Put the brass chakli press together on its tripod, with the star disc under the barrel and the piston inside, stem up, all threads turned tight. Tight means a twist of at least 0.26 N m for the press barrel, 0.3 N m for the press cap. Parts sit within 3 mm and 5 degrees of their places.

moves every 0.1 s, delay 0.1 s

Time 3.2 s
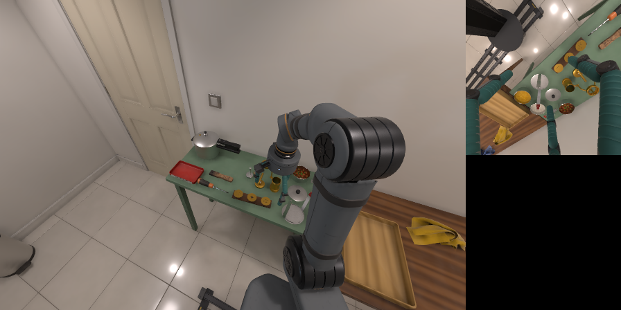C545 R542646348500600499409501541128e545544297

hold
B500503500
B500512500
B500524500
B500536500
B500546500
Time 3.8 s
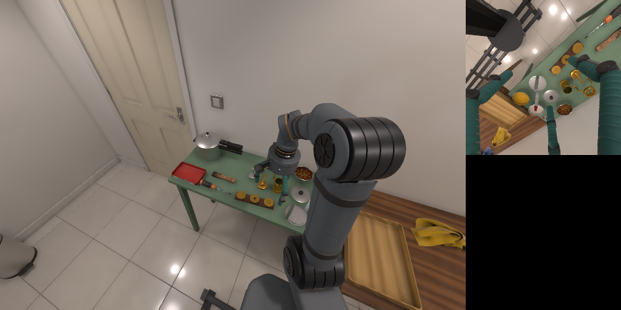C545 R542646349500600499409500541128e546544297

B499554500
B499560500
B500564500
B500566500
B500564500
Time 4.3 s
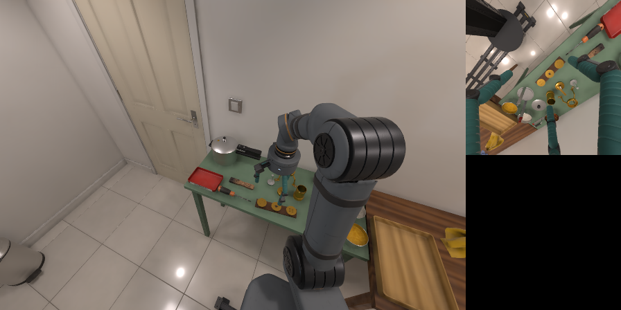C545 R542646348500600499409500541128e545544297

B500561500
B500555500
B500547500
B499538500
B499528500
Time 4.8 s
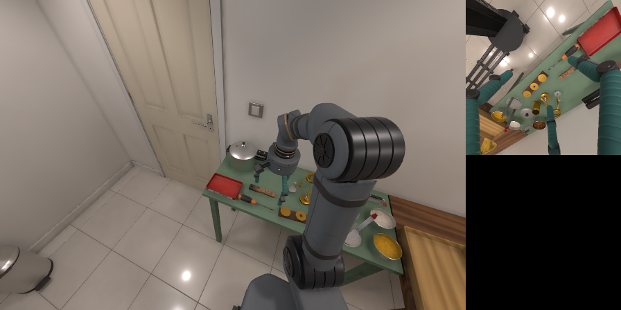C545 R542646348501600499409501541128e548544296

B500516500
hold
hold
hold
hold
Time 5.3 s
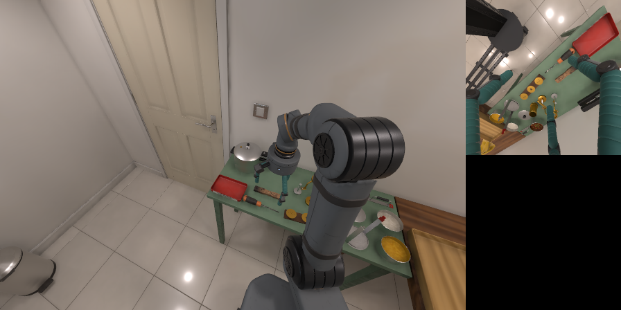C545 R542646348500600499409500541128e544544298

hold
hold
hold
hold
hold
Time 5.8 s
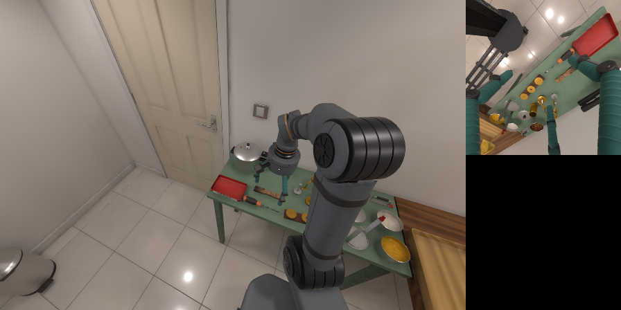C545 R542646348500600499409500541128e545544297

hold
R510509501500498500500
R523519501500496500486
R535528501500493500500
R542535502500490500462
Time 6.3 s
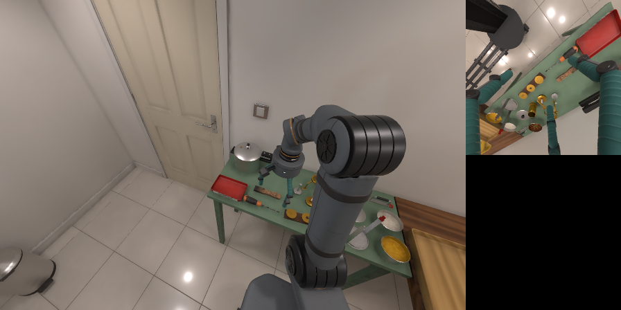C545 R548651349500600499407501537127e547544300

R545539502501488500500
R545539501501487500460
R544539501501486500462
R543541501501485500469
R542542501501485499500
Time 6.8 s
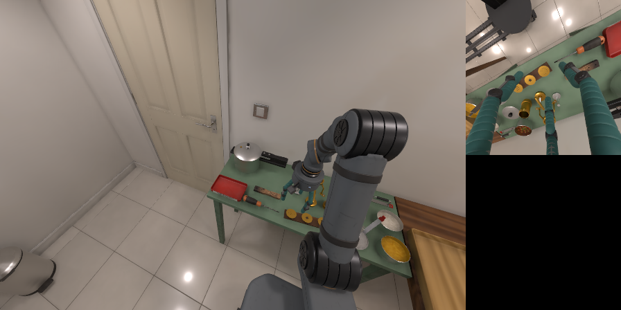C545 R574675349499600499401499511081e566553317

R540543501501485499500
R538544501501486499500
R535545501501488499500
R527540502501491500500
R519533502501493500500
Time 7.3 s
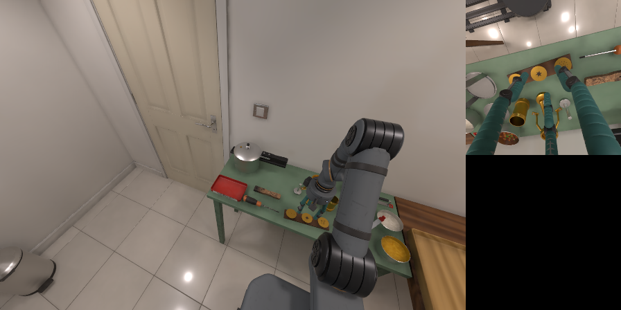C545 R593699349499600499401499487068e585569330

R510523501501496499500
R504515500501498499500
R501508500
R500504501
R500502500
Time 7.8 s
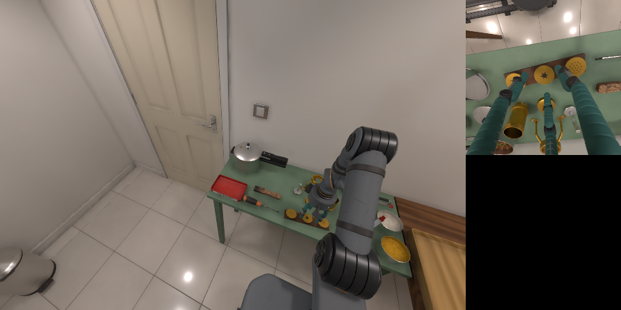C545 R596706349500600500402500483068e589576334

hold
hold
hold
R500500500500499500500
hold
hold
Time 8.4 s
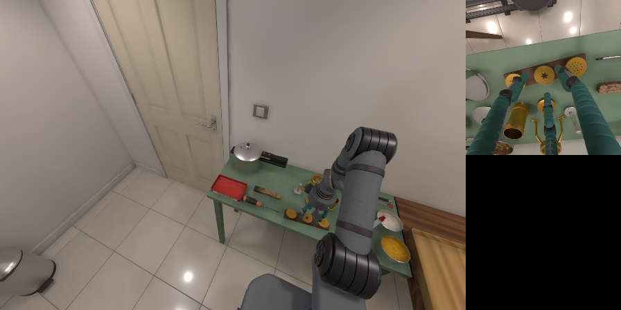C545 R596706349500600500402500482068e589576334

R499504500
R498509500500501500497
R498511501
R499511500
R500508500
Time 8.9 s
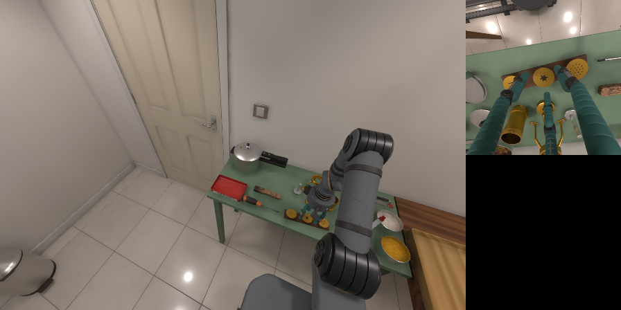C545 R595710349500600500401500483065e589579335

R500505500
hold
hold
hold
R500501500
hold
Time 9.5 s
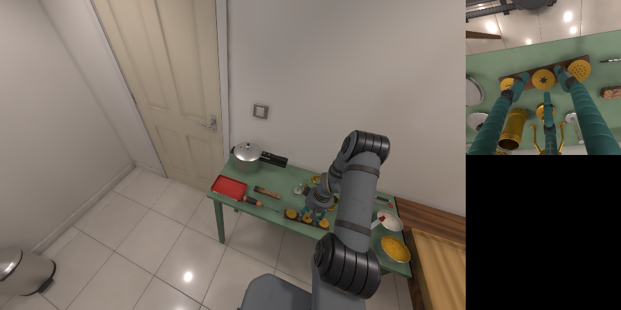C545 R595712349500600500401500483065e589581336

hold
hold
R500500500500500500480
hold
hold
hold
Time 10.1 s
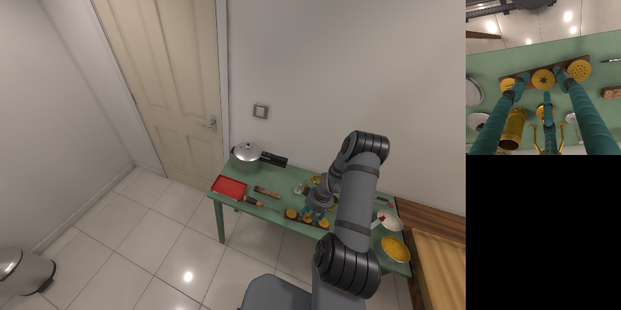C545 R595712349500600500401500483057e589581336

hold
hold
R500493501
R501480502
R505467509
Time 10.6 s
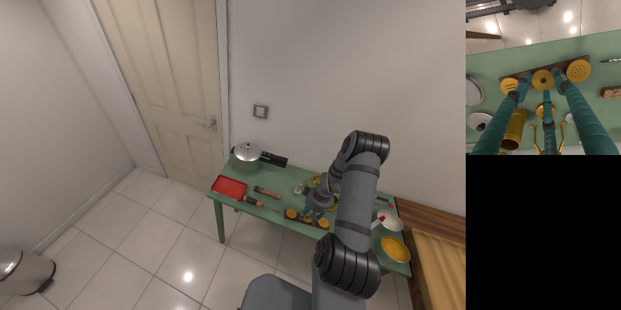C545 R595710350500600500401500483050e588578335

R511458520501501500500
R517459532501502499500
R523466541501502499500
R526474547502502499500
R527481550502503500500
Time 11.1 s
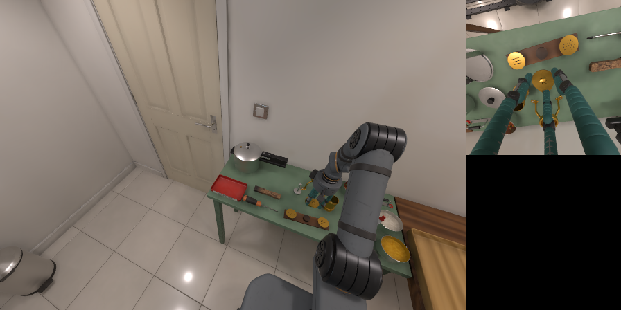C545 R602692362501600501401501485050e588570330

R527486551503503499500
R527491549
R525495546503501499500
R522500539503501499500
R517503531
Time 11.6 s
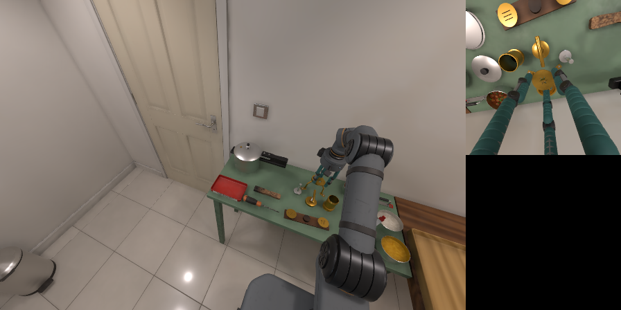C545 R617685390502600504401502489050e594590338

R511505521502501499500
R506506512
R503504506
R502502502
R501501501
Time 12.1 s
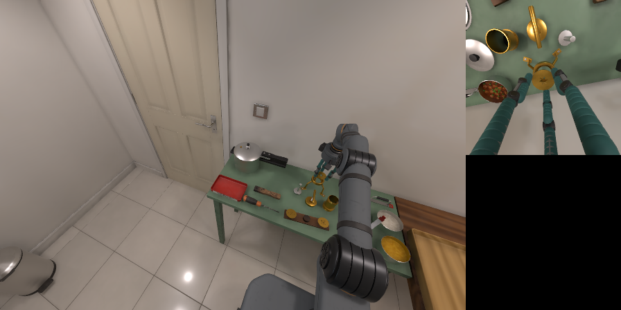C545 R622687398503600506401503490050e596603341

hold
hold
hold
hold
R500503500
R499507501
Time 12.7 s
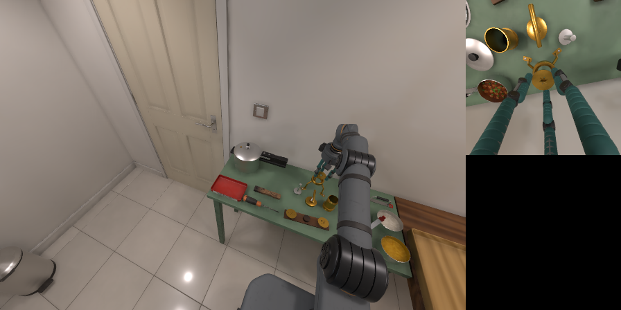C545 R622688398503600506401503490050e596603341

R499512502
R499514503
R499513502
R500509502501499500500
R500505502
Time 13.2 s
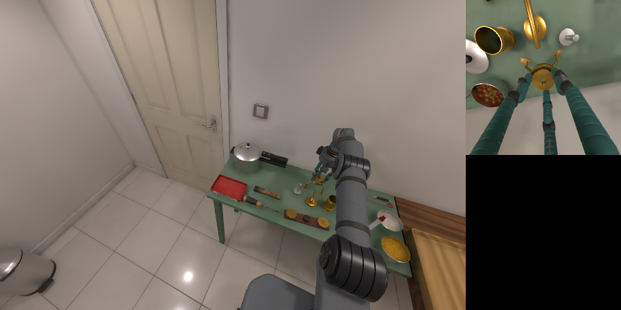C545 R621694399503600506401503490050e596608342

R500503501
R500502501
hold
hold
R500500499500500500510
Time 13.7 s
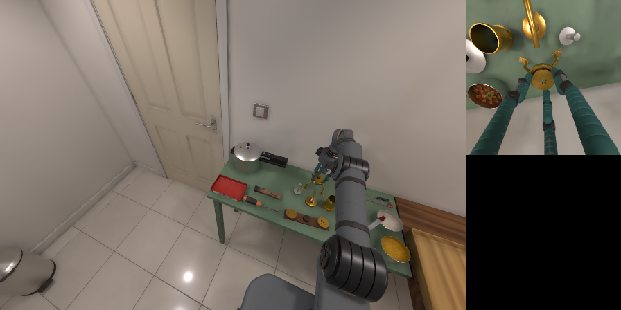C545 R621696399503600506401503489050e596610342

R500500499500500500508
R500500500
hold
hold
hold
R502490496499493500500
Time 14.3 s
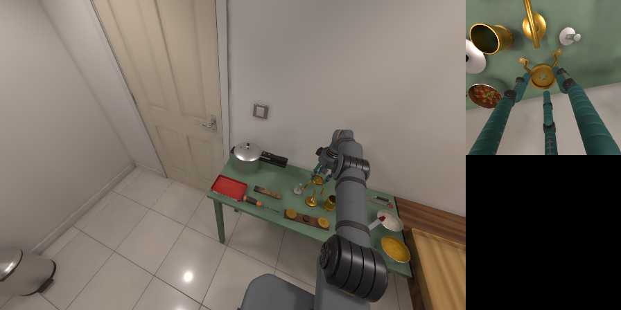C545 R621696399503600506401503489058e596609342

R503481490499485499506
R506481481499473498500
R507487474499461497512
R508492472499455497500
R507495472498454497505
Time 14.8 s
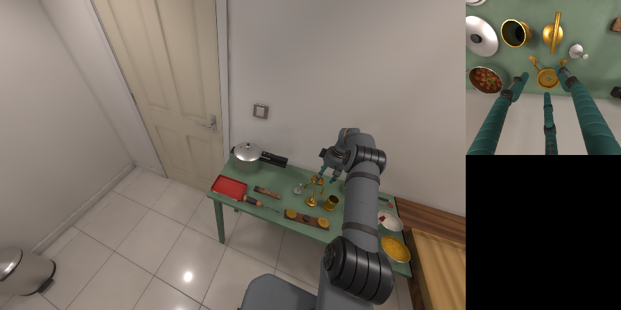C545 R624688391503600507417506444071e599589336

R507498473497454497500
R507499474497454497500
R507500473497453497500
R507501473498454497500
R507503475498461498500
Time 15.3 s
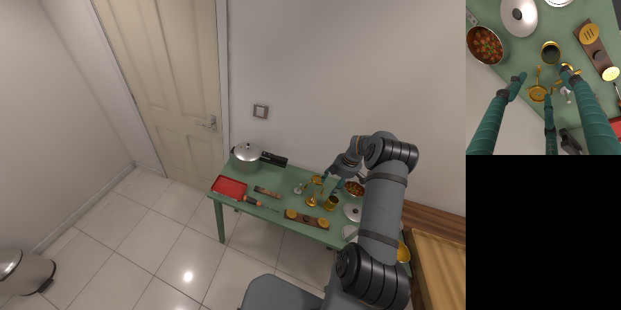C545 R627687378503600506482507402074e603581329

R507505478498469498500
R505506484499478499500
R502506490499487499500
R501505495499493499500
R500504498499497500500
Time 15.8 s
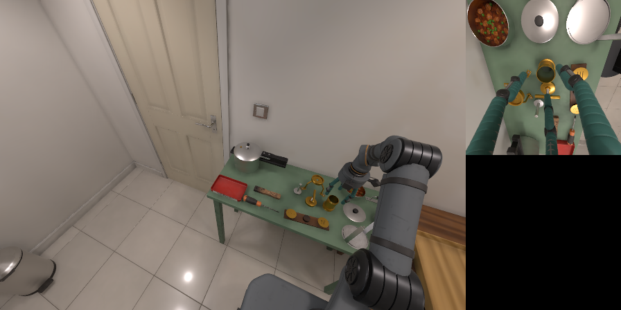C545 R630690368503600506534505406074e607577323

R500502499500499500500
R501501499
R501500500500500500500
R500500500
hold
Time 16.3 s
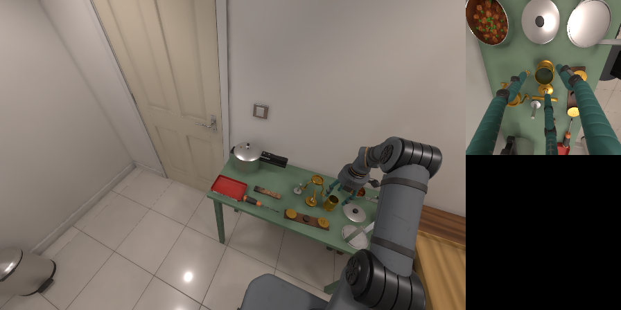C545 R630691367503600506537504407074e607578324

hold
R500504500500500500497
R499508500500500500493
R499512500
R499514499501499500495
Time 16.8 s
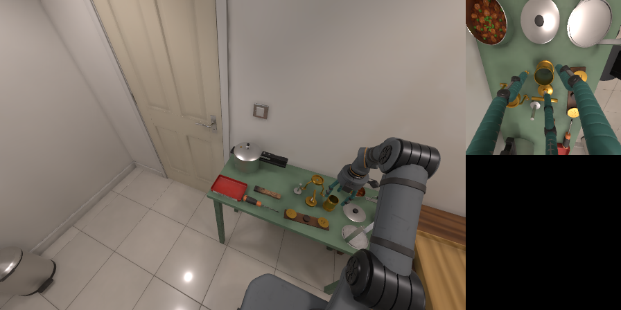C545 R630692367503600506537504407070e608579324

R500514499
R500511499500500500500
R500507500
R500504501
hold
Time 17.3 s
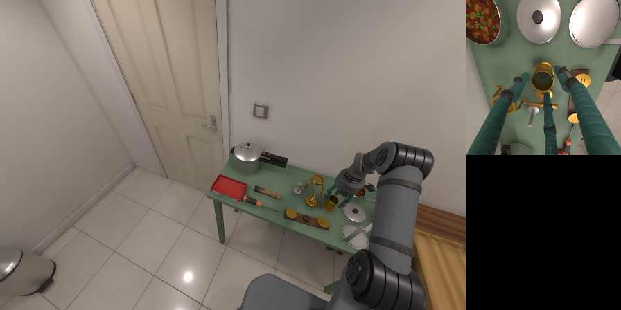C545 R630699366503600506537504407065e609583326

R500501500
hold
hold
hold
R500500500500500500474
hold
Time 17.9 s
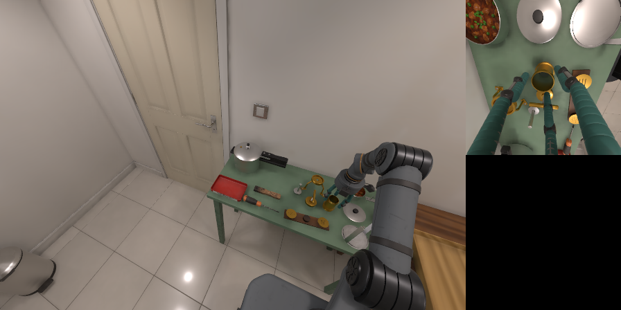C545 R630699367503600506537504407065e609583326

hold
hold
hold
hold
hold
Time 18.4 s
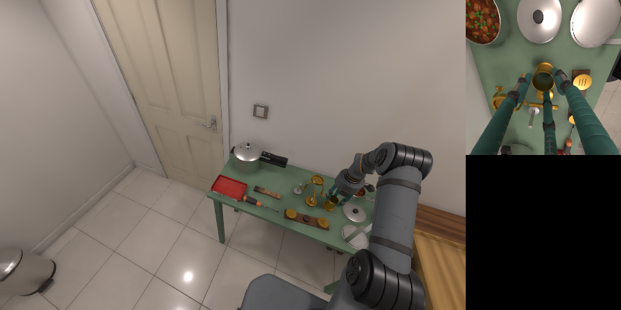C545 R630699367503600506537504407050e609583326

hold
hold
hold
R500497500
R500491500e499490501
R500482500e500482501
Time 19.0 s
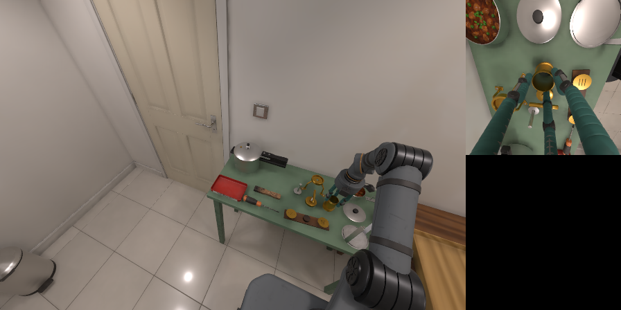C545 R630699366503600506537504407050e608582326

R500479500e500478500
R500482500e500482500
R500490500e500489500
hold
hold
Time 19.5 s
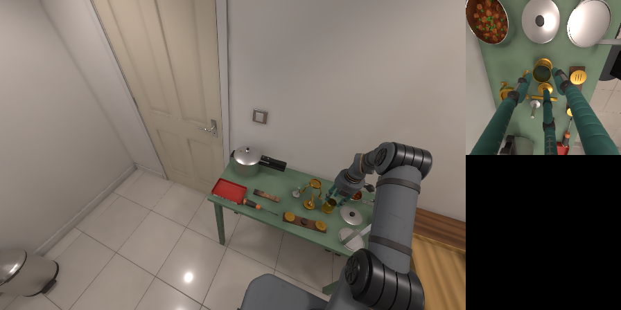C545 R630699367503600506537504407045e609583326

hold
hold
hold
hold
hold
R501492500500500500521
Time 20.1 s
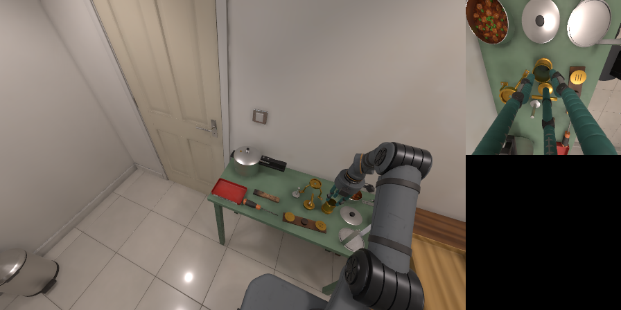C545 R630699367503600506537504407039e609583326

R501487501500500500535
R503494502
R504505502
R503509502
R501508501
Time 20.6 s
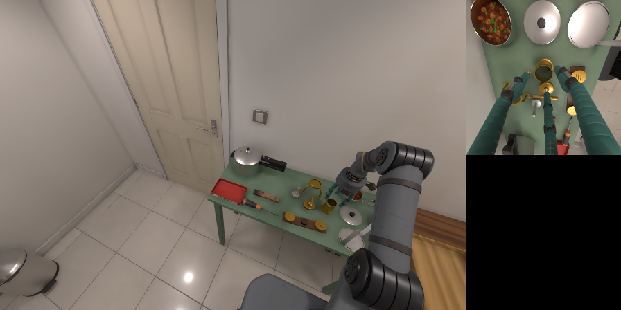C545 R631698367503600506537504407074e609583326

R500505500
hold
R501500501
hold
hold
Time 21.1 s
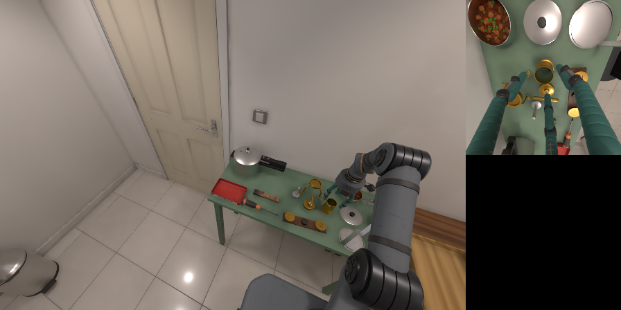C545 R631700368503600506537504407074e609584326

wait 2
R500504499500500500497
R500508499500500500493
R500513500
R501515500500500500494
R501514500
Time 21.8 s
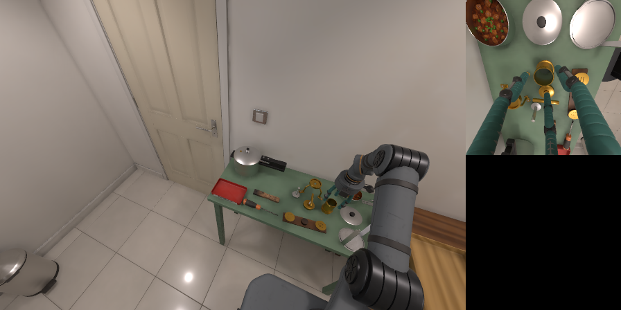C545 R631703367503600506537504407067e610586327

R500510500
R500506500
R500504500
hold
R500501500
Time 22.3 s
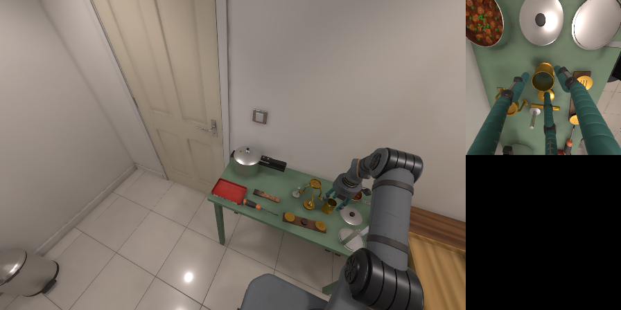C545 R632708367503600506538504407065e611590328

hold
hold
hold
R500500500500500500474
hold
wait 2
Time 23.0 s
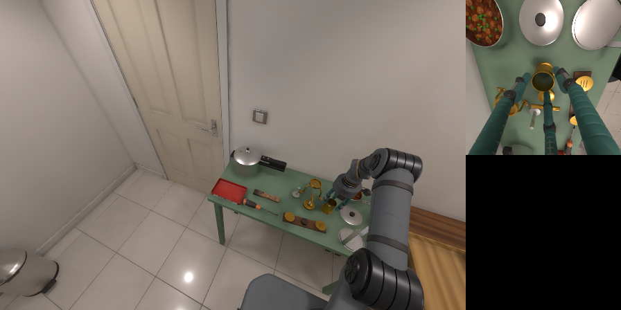C545 R632708367503600506537504407051e611590328

hold
hold
hold
hold
R500494500
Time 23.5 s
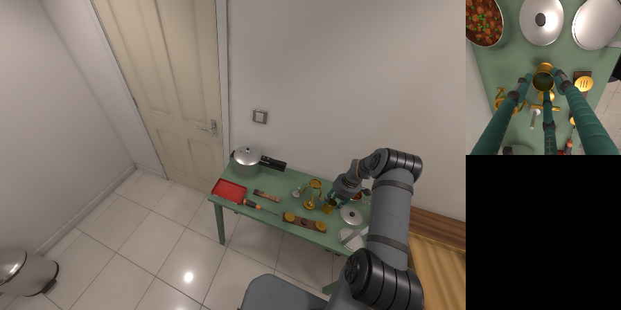C545 R632708367503600506537504407050e611590328

R499482501
R498468507501499499500
R494459516500498500500
R490457526500496500500
R488460535500496500500
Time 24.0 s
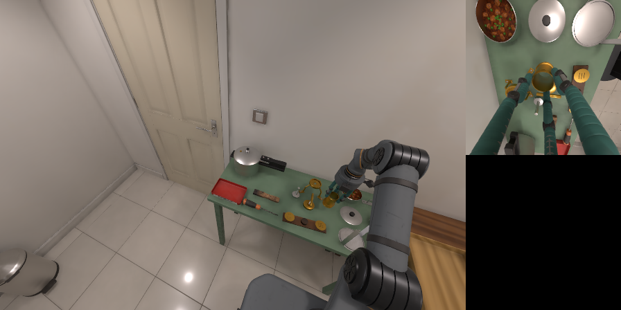C545 R629692374503600506540505409050e606582328

R486468540500496500500
R485475544500496500500
R486484542501497499500
R488495536501498499500
R492502526
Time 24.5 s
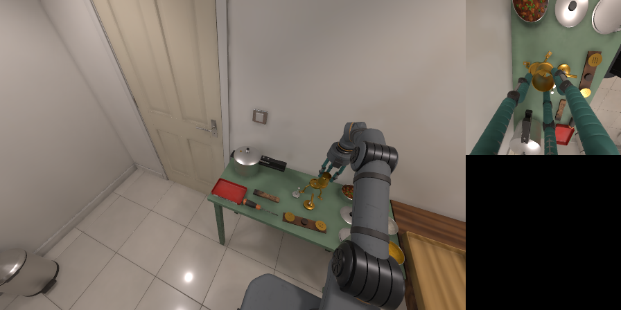C545 R623681393503600505545504411050e599590335

R496507515502499500500
R499507507
R501504502
hold
R500500500
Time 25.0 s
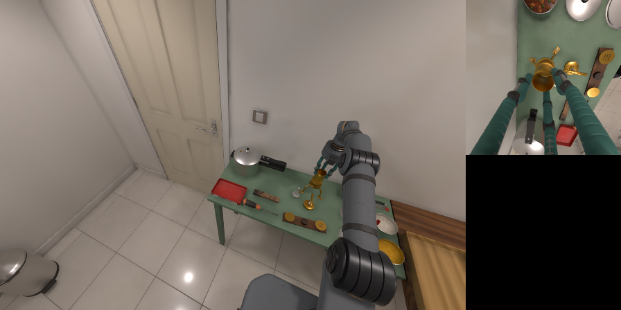C545 R621684399503600507547505412050e597600340

hold
hold
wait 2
R500502500
R501504500
R501505500
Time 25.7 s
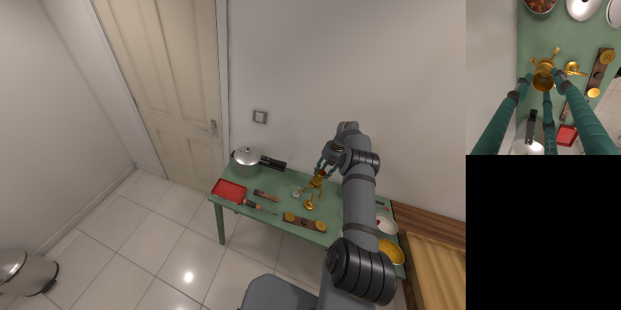C545 R621685399503600507547505412050e597600340

R501504500
R500503500
R500503500
R500503500
R500502500500504500500
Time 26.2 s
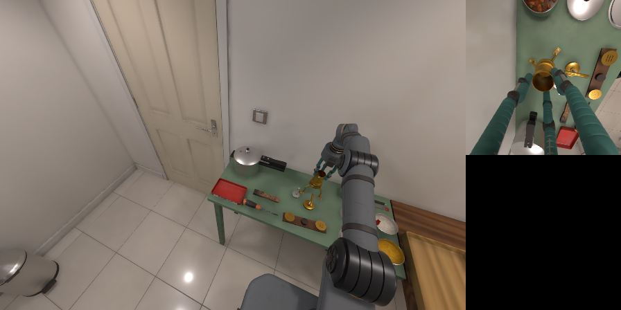C545 R622687399503600507547505412050e597602340

R500500499501523501500
R500500499501543503500
R500500500502553505500
R500500500503556505500
R500500500503555505500
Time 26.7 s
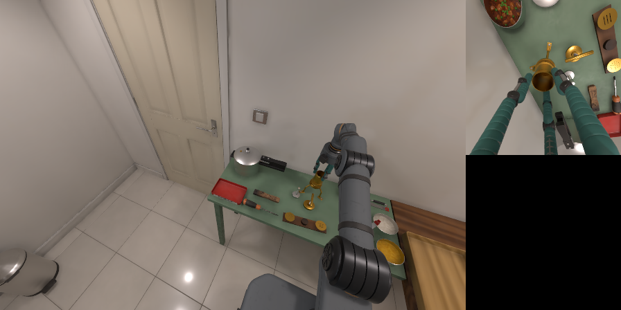C545 R621688399505600505475506404050e595603341

R500500500503555506500
R500500500503555506500
R501500500503555505500
R501499500503555505500
R501499500504556505500
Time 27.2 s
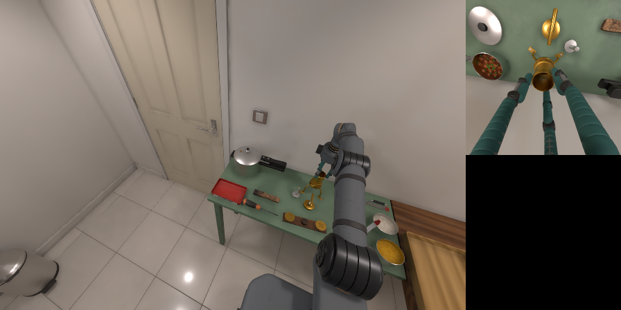C545 R621688399504600505407506463050e594605342

R501499500504555505500
R501499500504555505500
R501499500503556505500
R501499500503556504500
R501499500503555504500e497509500
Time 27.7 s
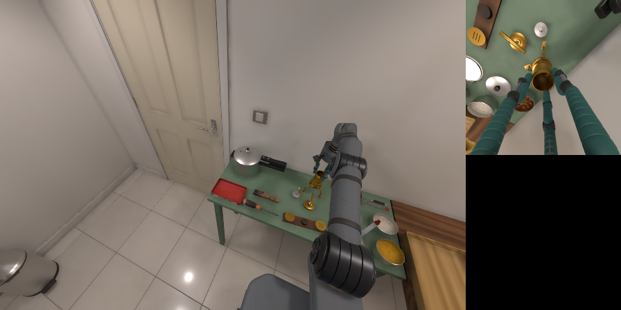C545 R621688399503600505428499569050e592609343

R500499500503554504500
R500499500503555504500
R501499500503555505500
R501499500504555505500
R501500500504555505500e500501499
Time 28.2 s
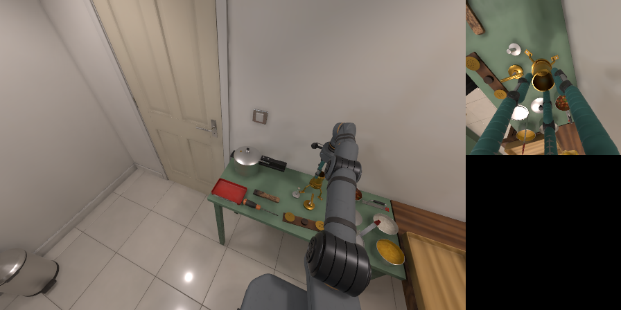C545 R621688399504600504522495597050e591613343

R500500500504555505500
R500499500504555505500
R500499500504555504500
R500500500503555504500
R500500500503555504500
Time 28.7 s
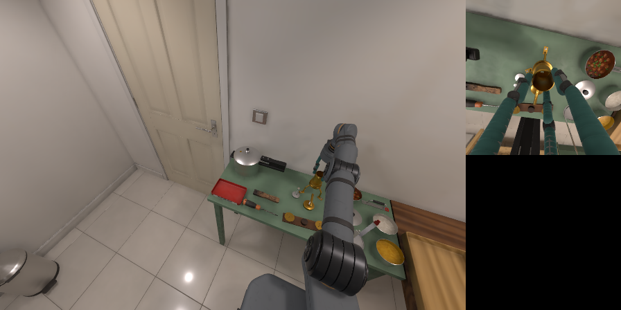C545 R621688399504600505591494541050e591615342

R500500500503556505500e501493500
R500500500503555505500
R500500500503551505500e501497499
R500500500502532503500
hold
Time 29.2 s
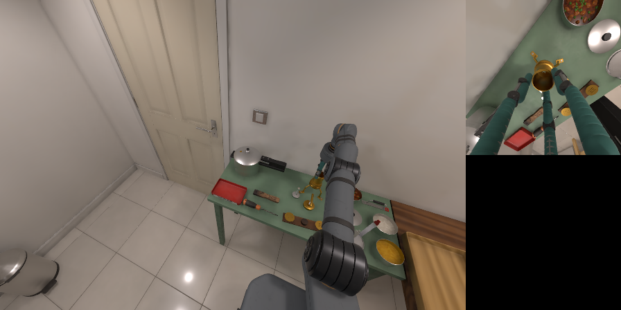C545 R621688399504600505584500445050e591614343

R500500500501502501500
hold
hold
R500500500500499501510
R500500500500499501509
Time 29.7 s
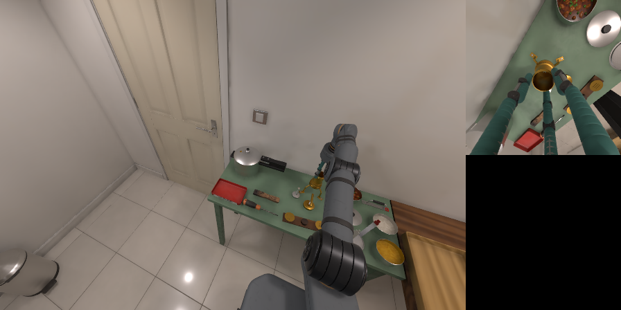C545 R621688399504600506583500444050e591614343

hold
hold
R500500500500497500500
R500500500499479498500
R500500500499459497500
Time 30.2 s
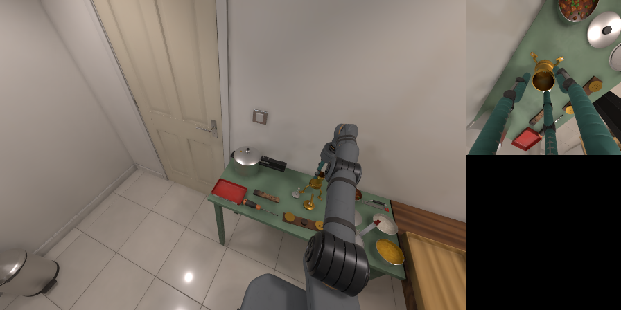C545 R622688399503600506586500449059e592614343

R500500500499450497500
R501500500499449496500
R500500501498448496500
R500499501498448496500
R501500500498449497500
